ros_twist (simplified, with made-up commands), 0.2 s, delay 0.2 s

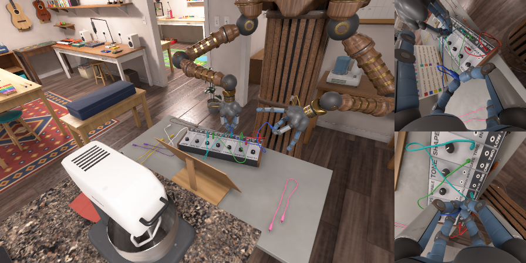R 460 -147 165, -2 2 -100, -96 28 2, 4, tips 0 -12 179, 11 1 178, -3 12 179, -13 -2 179. L 455 101 228, 16 -71 -68, -99 -14 -9, 5, tips 0 11 163, 130 0 170, 0 -13 163, -130 0 170. Base. Camera 1343 325 879, -62 -51 -59, -58 81 -9

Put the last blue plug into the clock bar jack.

right_twist: {linear: {x: -0.003, y: 0.000, z: -0.039}, angular: {x: 0.00, y: 0.00, z: 0.00}}
right_gripper: {position: 0.000}
right_thumb: {thumb_x: 0.000, thumb_y: 0.000, thumb_z: 0.000}
right_index: {index_x: 0.005, index_y: 0.000, index_z: 0.007}
right_middle: {middle_x: 0.002, middle_y: 0.007, middle_z: 0.010}
right_ring: {ring_x: -0.005, ring_y: 0.000, ring_z: 0.005}
left_twist: {linear: {x: 0.025, y: -0.009, z: 0.021}, angular: {x: -0.12, y: 0.06, z: 0.06}}
left_gripper: {position: 0.000}
left_thumb: {thumb_x: 0.000, thumb_y: -0.005, thumb_z: -0.002}
left_index: {index_x: -0.006, index_y: 0.000, index_z: 0.005}
left_middle: {middle_x: 0.000, middle_y: 0.008, middle_z: -0.005}
left_ring: {ring_x: 0.009, ring_y: 0.000, ring_z: 0.005}
cmd_vel: {linear: {x: 0.000, y: 0.000}, angular: {z: 0.00}}
